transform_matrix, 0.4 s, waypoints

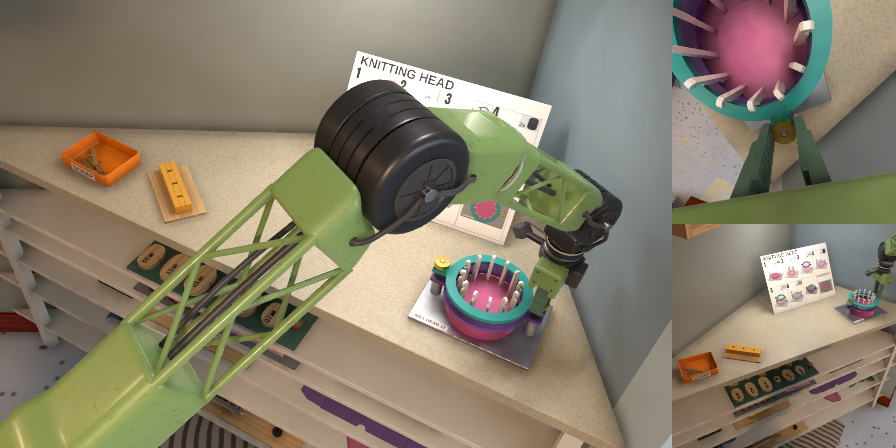R 980 -276 83, 0 0 -100, 100 9 0, 26. Camera 142 -465 1004, 56 44 -70, 66 -75 5
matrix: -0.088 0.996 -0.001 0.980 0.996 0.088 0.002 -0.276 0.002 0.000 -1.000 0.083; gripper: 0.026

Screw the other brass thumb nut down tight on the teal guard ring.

matrix: 0.541 0.841 0.001 0.980 0.841 -0.541 0.002 -0.277 0.002 0.000 -1.000 0.083; gripper: 0.015
